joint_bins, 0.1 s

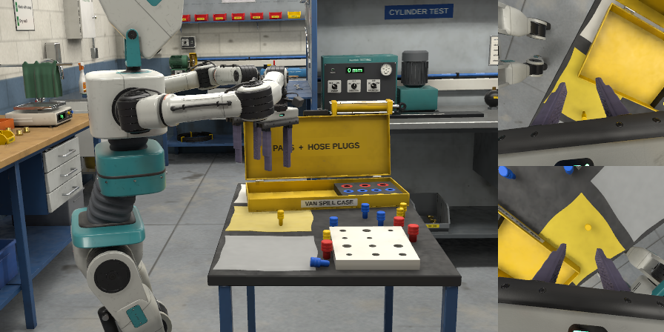R joints 96 32 -86 97 -84 96 136, 463 -127 179, 0 0 -100, -94 -34 0, 60. L joints 97 16 -87 98 98 -94 12, 411 14 178, 0 0 -100, 94 33 0, 60. Torso joints 371. Base. Camera -88 -1794 576, 26 94 -22, 96 -27 -3

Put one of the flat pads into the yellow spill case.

128 128 128 128 128 128 128 119 128 128 128 128 128 128 128 119 128 133 128 116
